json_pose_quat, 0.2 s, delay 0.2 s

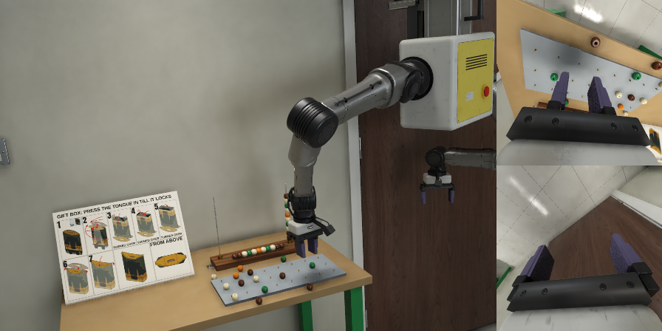R 140 -220 850, 0 0 -100, 78 62 0, 94. L 222 482 869, 0 0 -100, 26 96 0, 34. Base. Camera -705 1537 1503, 72 -65 -24, -69 -72 -9
{"right": {"position": [0.140, -0.220, 0.850], "rotation": [0.000, -0.435, -0.900, -0.002], "gripper": 0.094}, "left": {"position": [0.222, 0.482, 0.869], "rotation": [0.001, 0.133, 0.991, -0.002], "gripper": 0.034}, "base": [0.000, 0.000, 0.000]}

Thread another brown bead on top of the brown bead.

{"left": {"position": [0.187, 0.518, 0.822], "rotation": [-0.001, 0.169, 0.986, 0.001]}}
